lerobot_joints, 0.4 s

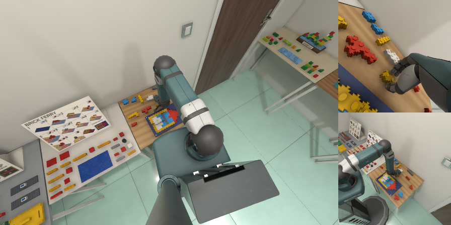R joints -11 77 104 -41 -7, 541 106 30, 7 -7 -100, 95 29 5, 32, tips 15 23 124, 21 70 125, 4 71 125. Torso joints 825. Base. Camera -1 157 994, 40 -11 -91, -27 -96 0
{"j1.pos": -11.2, "j2.pos": 77.1, "j3.pos": 104.1, "j4.pos": -41.2, "j5.pos": -7.5, "grip.pos": 34, "thumb_x.pos": 15.2, "thumb_y.pos": 23.2, "thumb_z.pos": 124.2, "index_x.pos": 21.3, "index_y.pos": 70.3, "index_z.pos": 125.4, "middle_x.pos": 4.3, "middle_y.pos": 70.5, "middle_z.pos": 125.4, "t1.pos": 824.9, "forward.pos": 0.0, "left.pos": 0.0, "turn_left.pos": 0.0}

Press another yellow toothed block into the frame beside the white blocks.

{"j1.pos": -11.2, "j2.pos": 78.2, "j3.pos": 103.2, "j4.pos": -41.4, "j5.pos": -7.5, "grip.pos": 32, "thumb_x.pos": 15.3, "thumb_y.pos": 25.2, "thumb_z.pos": 124.1, "index_x.pos": 21.3, "index_y.pos": 67.8, "index_z.pos": 125.4, "middle_x.pos": 4.3, "middle_y.pos": 68.0, "middle_z.pos": 125.5, "t1.pos": 824.9, "forward.pos": 0.1, "left.pos": 0.0, "turn_left.pos": 0.0}
